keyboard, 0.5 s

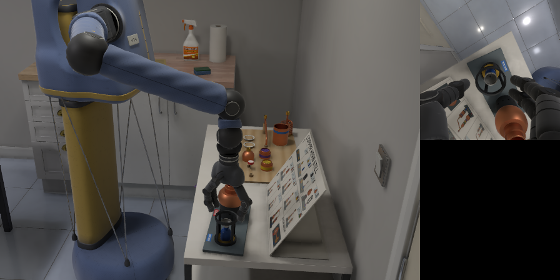R 70 861 1276, 0 100 0, -80 0 60, 83, tips 0 -54 177, 15 52 178, -15 52 178. Base. Camera 994, 1 43 90, 100 -2 0

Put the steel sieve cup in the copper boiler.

> d2 r31 w24 x24 thumb 0 11 0 index 0 -10 0 middle 0 -11 0
